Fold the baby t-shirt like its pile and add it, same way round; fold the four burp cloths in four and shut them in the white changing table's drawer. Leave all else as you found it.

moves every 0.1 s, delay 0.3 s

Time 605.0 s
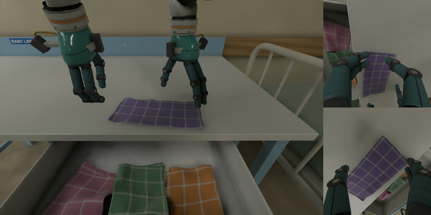C534 R512548344500600500565500424126t500425646i512574646m488574647e560478288 L460541331500597525500475597035t500526645i512474647m488475646e404455280 E500534

R488501496500488500500 L496499489504500500500
R489501497500488500500 L497499489504500500500
R488501497500488500500 L497499490504500500500
R488501496500488500500 L497499490504500500500
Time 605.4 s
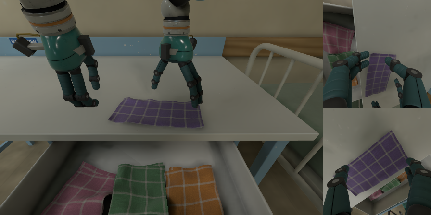C534 R507548342500600500578500437126t500425646i512574646m488574647e558478288 L458540326500595532500468595035t500526645i512474647m488475646e399454277 E500534

R489502496500488500500 L497500491504500500500e495497496
R489503497500487500500 L497500491504500500500
R490503498499487500500 L498499492504500500500
R491502498499488500500 L498499493504500500500
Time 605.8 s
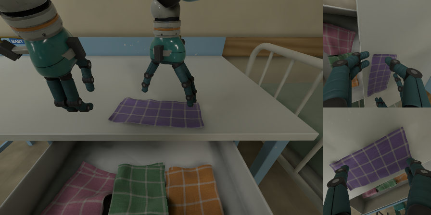C534 R502548341500600500588500453126t500425646i512574646m488574647e554478288 L457540322500593538500462593035t500526645i512474647m488475646e396453274 E500534

R491503497500488500500 L499500496503500500500
R493503498500488500500 L499500498
R495503498500488500500
R497503499500489500500
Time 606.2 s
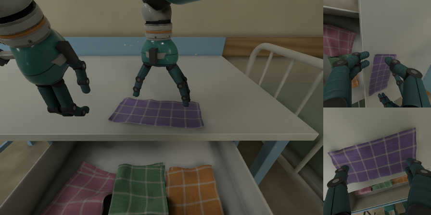C534 R497550340500600500596500470126t500425646i512574646m488574647e550479287 L456539319500590543500457590035t500526645i512474647m488475646e394453273 E500534

R499505500500493501500
R499507500
R500509500
R500511500
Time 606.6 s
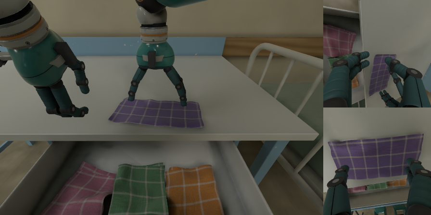C534 R495551339500600500599500487126t500425646i512574646m488574647e548479287 L456539319500590544500456590035t500526645i512474647m488475646e393453272 E500534

R500512500
R499512500500500501500
R500511500
R500509500
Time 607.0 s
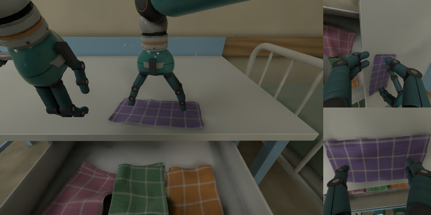C534 R495555339499600500599501488126t500425646i512574646m488574647e547482286 L456539319500590544500456590035t500526645i512474647m488475646e393453272 E500534

R500505501
hold
Rt500501500
hold
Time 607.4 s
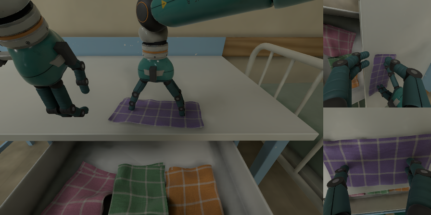C534 R495559339498600500599502488126t500424646i512574646m488574647e546484285 L456539319500590544500456590035t500526645i512474647m488475646e393453272 E500534

R500502500500501499500 L500500501
R501502500500506499500
R501502500500513500500
R502502501501516500500t500502501
R502502501501516499500
